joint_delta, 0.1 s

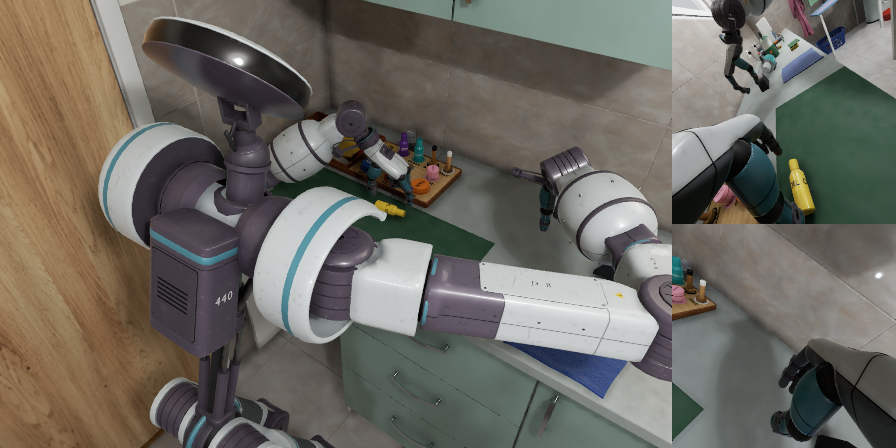R joints 102 71 -89 110 -120 56 -136, 716 -371 112, 0 0 -100, 100 7 0, 40, tips 21 28 153, 30 88 154, 6 88 155. L joints 56 28 -34 113 64 -87 -29, 627 35 69, 10 2 -99, -18 98 0, 60, tips 21 -3 154, 21 -113 155, 8 -54 92. Torso joints 502. Base. Camera -392 -560 1004, 59 46 -66, 58 -81 -5

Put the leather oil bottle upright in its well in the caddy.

R500500500500500500500501t500500500i500500500m500500500 L492498504515467504555498t500498500i500502500m500500500 B500500500
